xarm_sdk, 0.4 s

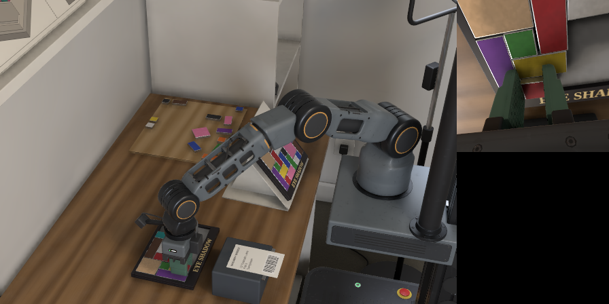R 486 431 29, 0 0 -100, -3 -100 0, 22. Base. Camera 110 1479 1111, 20 -80 -57, -97 -25 1
arm.set_servo_cartesian([485.7, 431.3, 28.7, -179.8, -0.1, -1.7])
arm.set_gripper_position(202)
base.move(0.0, 0.0, 0.0)

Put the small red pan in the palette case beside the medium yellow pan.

arm.set_servo_cartesian([485.7, 431.3, 28.8, -179.8, -0.1, -1.7])
arm.set_gripper_position(338)
